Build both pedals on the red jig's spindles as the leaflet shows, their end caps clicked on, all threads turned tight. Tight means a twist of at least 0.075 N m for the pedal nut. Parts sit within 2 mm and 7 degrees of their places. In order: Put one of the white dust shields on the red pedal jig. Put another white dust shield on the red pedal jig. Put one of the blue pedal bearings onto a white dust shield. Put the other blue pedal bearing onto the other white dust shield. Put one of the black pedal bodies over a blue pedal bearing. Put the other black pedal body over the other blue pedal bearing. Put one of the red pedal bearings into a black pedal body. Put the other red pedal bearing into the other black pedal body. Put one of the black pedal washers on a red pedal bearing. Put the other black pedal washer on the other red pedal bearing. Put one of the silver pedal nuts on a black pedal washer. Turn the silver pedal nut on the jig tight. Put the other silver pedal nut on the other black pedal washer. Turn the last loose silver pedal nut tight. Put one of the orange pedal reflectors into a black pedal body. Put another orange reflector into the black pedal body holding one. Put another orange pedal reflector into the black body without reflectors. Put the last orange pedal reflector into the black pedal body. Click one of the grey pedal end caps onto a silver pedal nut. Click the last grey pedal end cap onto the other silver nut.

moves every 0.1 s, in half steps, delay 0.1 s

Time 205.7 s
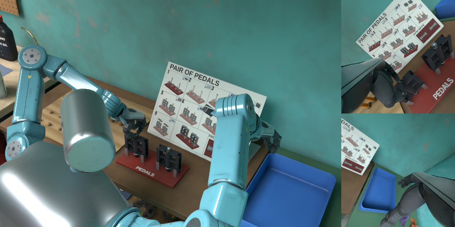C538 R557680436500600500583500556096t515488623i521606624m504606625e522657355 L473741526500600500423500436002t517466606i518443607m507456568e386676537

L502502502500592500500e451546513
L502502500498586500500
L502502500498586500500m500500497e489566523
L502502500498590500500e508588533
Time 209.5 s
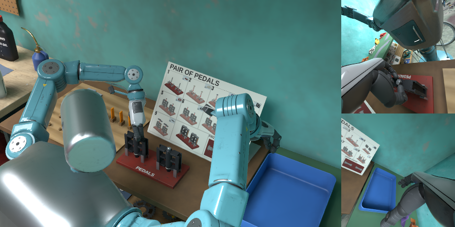C538 R557680436500600500583500556096t515488623i521606624m504606625e523657355 L474742526499600501457499590011t518472607i518435608m506457574e394688543

L498498502500394498500e417462479
L498498502500398498500
L500498500500410498500
L498498498500422498500e480432461
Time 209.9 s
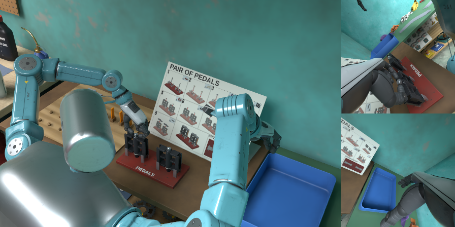C538 R557680436500600500583500556096t515488623i521606624m504606625e523657355 L474742527499600500407499536011t518472607i518435608m506457574e381679538

L498500500500428498500
L498500500500430500500e508432458
L498500500498432500500e513460475
L498500500500432500500e514486493
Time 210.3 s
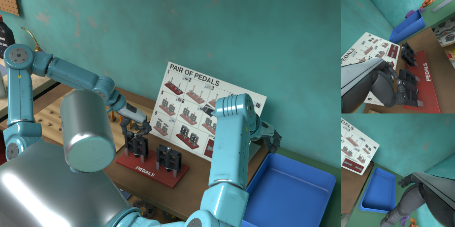C538 R557680436500600500583500556096t515488623i521606624m504606625e523657355 L473742526500600500401500485011t518472607i518435608m506457574e382666530

L500500500500424500500e526504507
L500500500500408500500e547512517
L500498502500394498500e573520522
L498498500502388498500e595514513
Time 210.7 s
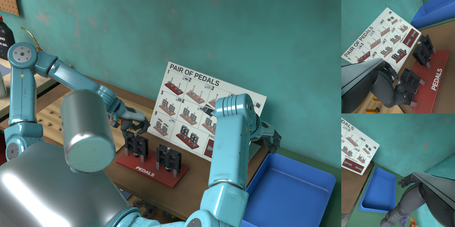C538 R557680436500600500583500556096t515488623i521606624m504606625e523657355 L473742526499600500426499432011t518472607i518435608m506457574e392668533

L498500498500388500500
L500502496500388500500
L500500496500388500500
L498500496500388502500e594486459
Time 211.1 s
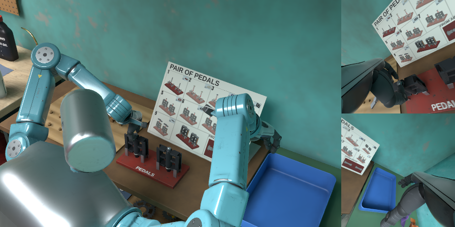C538 R558680436500600500583500556096t515488623i521606624m504606625e523657355 L473742526501600500498500400011t518472607i518435608m506457574e413667530

L498502496500404502500e574486460
L500500498500446502500
L500500498500482500500
hold
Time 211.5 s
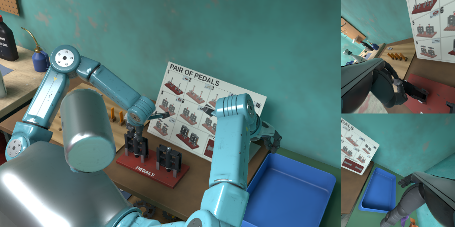C538 R558680436500600500583500556096t515488623i521606624m504606625e523657355 L472741526500600500550500413011t518472607i518435608m506457574e422665525

hold
hold
Lt500495500i500505500
hold
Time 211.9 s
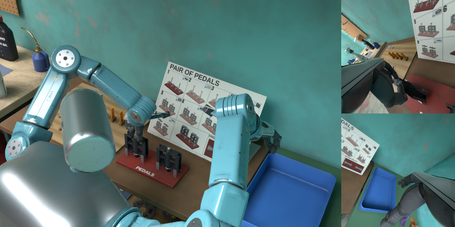C538 R558680436500600500583500556096t515488623i521606624m504606625e523657355 L472742525500600500550500413011t518472607i518435608m506457574e422665525

Li500505500
Lt500498500i501505500
Lt500501500i501505500
L500500502500506500500t500504500i501505500
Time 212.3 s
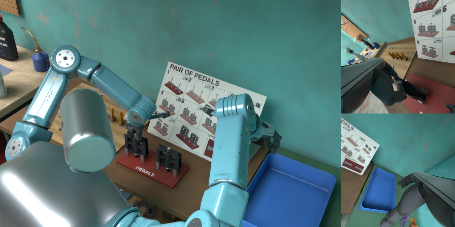C538 R557680436500600500583500556096t515488623i521606624m504606625e523657355 L472742525500600500550500413003t518467607i518441608m506457574e422665525

L500500502500544500500t500501499i500501499
L500500502500586500500t500497498i500503497m500500499e439496521
L502500502500608500500t501493497i501505496m500500497
L502500502500612500500t501493497i501506496
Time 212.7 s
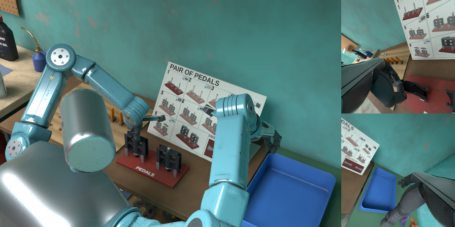C538 R557680436500600500583500556096t515488623i521606624m504606625e523657355 L472742526500600500511500401003t518468606i518442607m506457573e412665529

L502500502500612500500t500493497i501507497m500500497e394530540
L502500502500610500500m500500497
L502500500500610500500m500500497
L502502500498610500500m500500497e404558525
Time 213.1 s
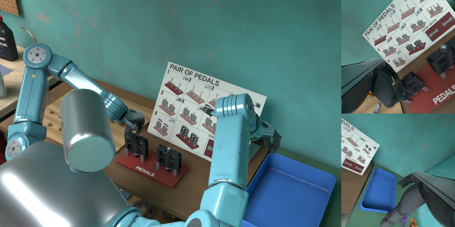C538 R557680436500600500583500556096t515488623i521606624m504606625e523657355 L473742526500600500436500423003t518467606i518442608m506457569e390674537

L502500500500602500500
L502500500500592500500i502508496m500500497
L502502500500586500500
L502502500500588500500e495568524
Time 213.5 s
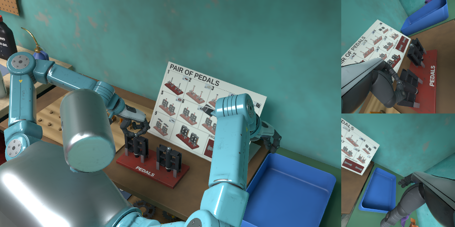C538 R557680436500600500583500556096t515488623i521606624m504606625e523657355 L473742526500600500401500483002t517467606i519442608m506457566e379684539

L502502500500590500500t501494497m500499498e512584531
L502502500500598500500e533580528
L502502500502606500500
L502502498500612500500
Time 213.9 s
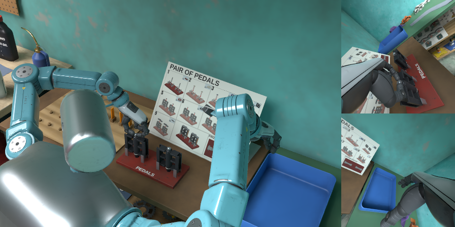C538 R557680436500600500583500556096t515488623i521606624m504606625e523657355 L474741526500600500412500548003t518467606i519442608m506456564e385698545

L500502498500614502500
L500502498500614502500
L500502498502614502500e605506494
L498502498502614500500e603492486
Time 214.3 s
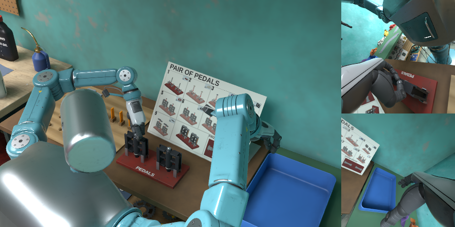C538 R557680436500600500583500556096t515488623i521606624m504606625e523657355 L474741525501600500474501597003t518467606i519442608m506456564e404702546

L498502498502612502500e599486477
L498502498502612502500e592486473
L498502498502614502500e582466466
L498502500504614502500e566442462
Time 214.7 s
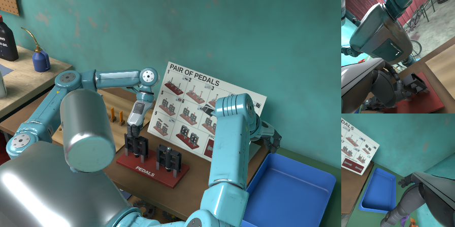C538 R557680436500600500583500556096t515488623i521606624m504606625e523657355 L474742525501600499551500586003t518467606i519442608m506456564e422698541

L498502500504614502500e555424455
L498502500504612502500e538426456
L498502502504608502500e526442463
L498502502502572502500
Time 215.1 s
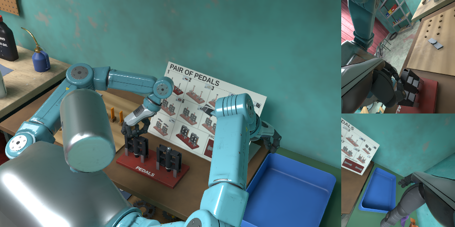C538 R557680436500600500583500556096t515488623i521606624m504606625e523657355 L473742525501600499597499523003t518467606i519442608m506456564e430685533

L500500502502532502500
hold
hold
hold
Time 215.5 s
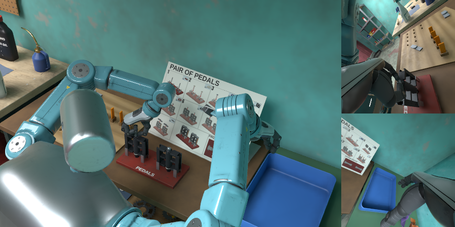C538 R557680436500600500583500556096t515488623i521606624m504606625e523657355 L473742525500600499600500499003t518467606i519442608m506456564e431684532

Lt500497498i500504498
Lt500499500i500501500
Lt500501500i500499500
L500502500500492500500t500502500i500498500
L500502500500454500500t500503500i500498500e494500502
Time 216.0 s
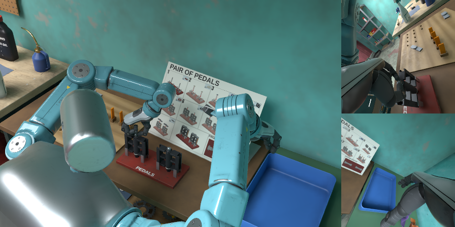C538 R557680436500600500583500556096t515488623i521606624m504606625e523657355 L473742525500600500600500500004t518467606i519441609m506456564e431684532

L502502500500414500500t500503500i500497500
L504500500500394500500t500506502i499495500m500501503e477510519
L502500500500390500500t500502500i499496499m500500506e463506522
L502498502500388498500m500501507
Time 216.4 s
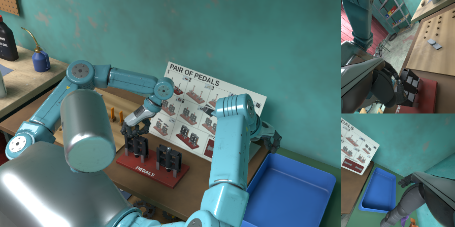C538 R558680436500600500583500556096t515488623i521606624m504606625e523657355 L473742525500600500582500557011t518472607i519437609m506456565e426685535

L502500502500388500500m500500506
L502502502498390500500m500500505e418520535
L502500502498390500500e404530535
L500498502500388498500
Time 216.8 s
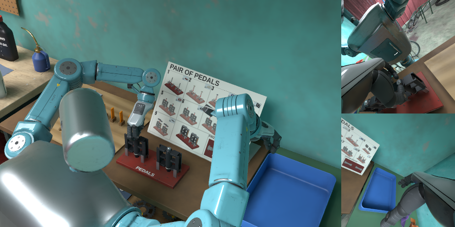C538 R558681436500600500583500556096t515488623i521606624m504606625e523657355 L474742525500600500516500599011t518472606i518435608m506457573e410689542

L500498502500388498500m500500501
L498500502500390498500
L498500502500390498500e406480491
L498500502500392498500
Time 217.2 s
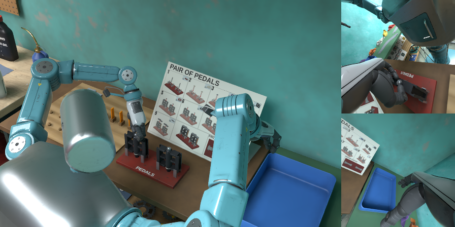C538 R557680436500600500583500556096t515488623i521606624m504606625e523657355 L474742526499600500440499580011t518472606i518435608m506456574e390687543

L498498502500398498500e438448470
L498498500500410498500
L500498500500422498500
L498500500500428498500
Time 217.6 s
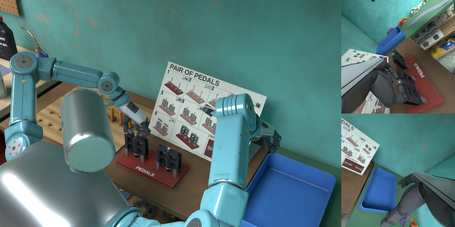C538 R557680436500600500583500556096t515488623i521606624m504606625e523657355 L474742526500600500402500522011t518472606i518435608m506456574e381676536

L498500500500432500500e508434460
L498500498500432500500e516456473
L498500500500432500500e516484493
L500500500500424500500e526502507
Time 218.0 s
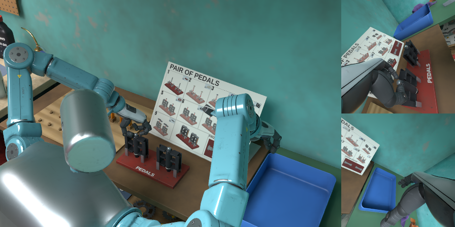C538 R557680436500600500583500556096t515488623i521606624m504606625e523657355 L473742526500600500404500473011t518472606i518435608m506456574e383666531

L500500500500408500500e547514519
L500500500500394500500e573520522
L498498500500388498500e593516513
L498500498500388498500
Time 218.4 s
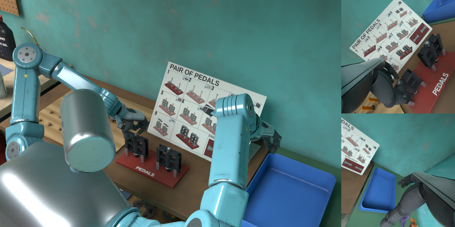C538 R557680436500600500583500556096t515488623i521606624m504606625e523657355 L473742526500600500441500419011t518472606i518435608m506456574e397670534

L498500496500388500500
L500500496500388502500
L500500496500386502500e594484459
L498502496500404502500e574486460
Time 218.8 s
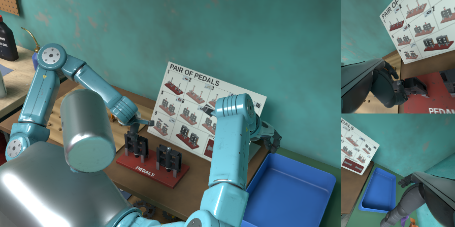C538 R557680436500600500583500556096t515488623i521606624m504606625e523657355 L473742526501600500518500402011t518472606i518435608m506456574e418667528

L500500498500446500500
L500500500500482500500
hold
hold
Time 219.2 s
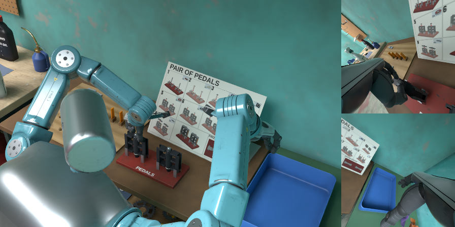C538 R557680436500600500583500556096t515488623i521606624m504606625e523657355 L472742526500600500550500414011t518472606i518435608m506456574e422666525

L500500498
hold
Lt500498500i500502500
L500500500500484500500t500495500i500505500
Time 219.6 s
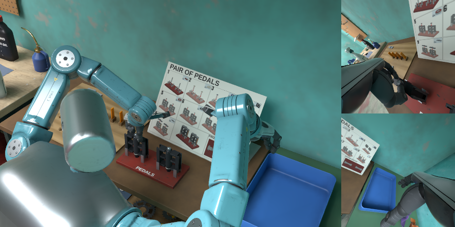C538 R557680436500600500583500556096t515488623i521606624m504606625e523657355 L472742525500600500550500413011t518472606i518435608m506456574e422666525

L500500498500462500500
L500500498500466500500t500496500i500505500
Li501505500
Li501505500
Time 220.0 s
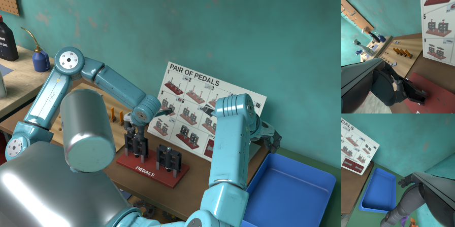C538 R558680436500600500583500556096t515488623i521606624m504606625e523657355 L473742525500600500565500424004t518467607i518440608m506456574e425667524

Lt500501499i500502499
Lt501492495i502508494m500500498
L502500500500502500500t502484490i503515489m500500497
L502500502500532500500t502482489i504517488m500500497
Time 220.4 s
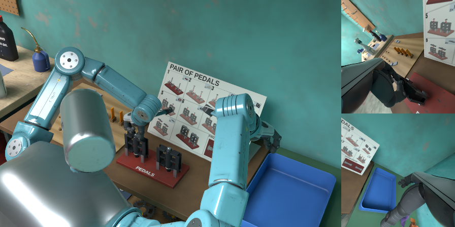C538 R557680436500600500583500556096t515488623i521606624m504606625e523657355 L472742525500600500565500424002t518466606i519442607m506456573e425667524

L502500502500572500500t503481489i503519488m500500497e457488512
L500500504500598500500t503480489m500500497
L500500504500602500500m500500497
L502502502500602500500t503480488i504519487m500500497e416510533
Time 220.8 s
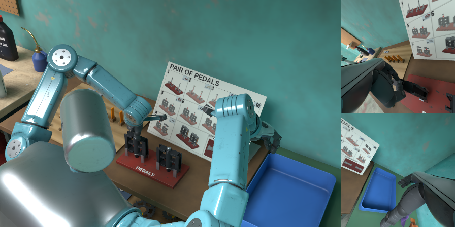C538 R557680436500600500583500556096t515488623i521606624m504606625e523657355 L472742526500600500519500402001t517466606i519442608m506456569e414666529

L502502502500602500500
L502502502500602502500m500500497
L502502502500602502500e400544533
L502502500500602500500m500500497
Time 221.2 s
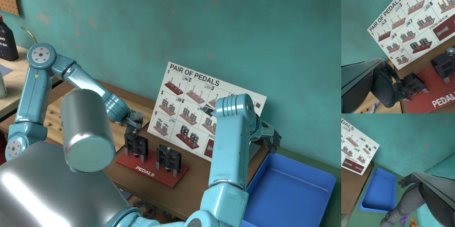C538 R557680436500600500583500556096t515488623i521606624m504606625e523657355 L473742526500600500448500415001t517466606i518442608m506456566e394672535

L502502500500602500500
L502502500500598500500e435548514
L502502500500590500500t504480487m500499499
L504502498500586500500e479546515
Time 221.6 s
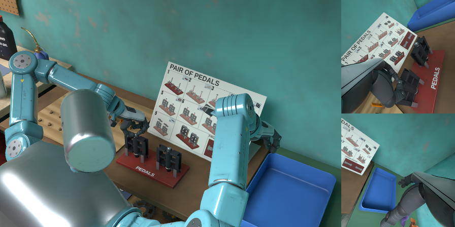C538 R557680436500600500583500556096t515488623i521606624m504606625e523657355 L473742526500600500405500470001t517466606i518442608m506456564e380682539

L504502498500588500500e499568524
L502502498500592500500e514580529
L502502498500596500500
L502502498500600502500
